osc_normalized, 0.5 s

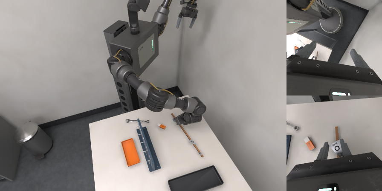R 487 -229 52, -54 28 -80, 46 89 0, 37. L 294 269 438, -19 -19 -96, 53 80 -27, 110. Base. Camera 705 -869 1029, -40 54 -74, 85 52 -8

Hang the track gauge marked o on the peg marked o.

[-0.087, -0.361, 0.229, 0.286, -0.237, 0.054, 0.43, 0.000, 0.000, 0.000, 0.000, 0.000, 0.000, -1.00, 0.000, 0.000, 0.000]
